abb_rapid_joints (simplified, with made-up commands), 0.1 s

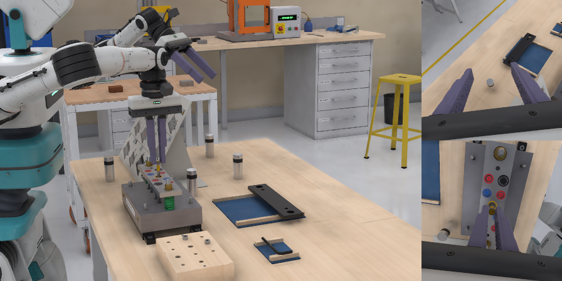R joints 115 34 -106 106 -70 84 -40, 426 -131 166, 0 0 -100, -95 -31 0, 12. L joints 93 61 -65 114 81 -69 -153, 555 192 322, 67 -37 -64, -48 -88 0, 72. Torso joints 376. Base. Camera 557 -1681 636, 0 96 -27, 100 -1 -3
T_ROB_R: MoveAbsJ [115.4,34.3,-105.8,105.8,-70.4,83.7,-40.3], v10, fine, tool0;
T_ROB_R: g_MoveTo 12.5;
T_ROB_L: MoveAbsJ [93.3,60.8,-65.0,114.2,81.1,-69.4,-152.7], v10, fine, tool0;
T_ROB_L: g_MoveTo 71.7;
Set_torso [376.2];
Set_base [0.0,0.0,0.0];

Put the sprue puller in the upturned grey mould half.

T_ROB_R: MoveAbsJ [113.6,34.4,-106.7,106.7,-72.4,81.9,-39.6], v150, fine, tool0;
T_ROB_R: g_MoveTo 0.5;
Set_base [0.0,0.1,0.0];
